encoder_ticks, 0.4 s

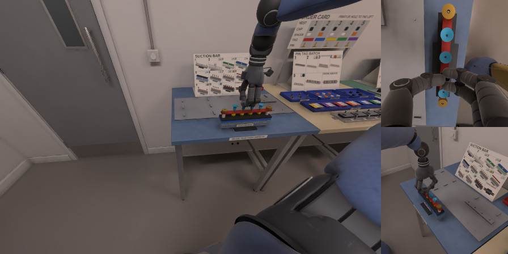R joints 4 133 0 125 -66 36 -26, 496 -539 123, -1 -1 -100, -93 38 0, 0, tips 0 -10 158, 15 5 160, -15 6 160. Torso joints 458. Base. Camera 129 -46 428, 69 -36 -63, -47 -88 0
2091,3556,2046,3473,1296,2455,1747,0,0,-10,158,15,5,160,-15,6,160,458,0,0,2048

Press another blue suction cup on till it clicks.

2085,3548,2045,3478,1302,2444,1754,0,0,-9,158,15,5,160,-15,6,160,458,0,0,2048
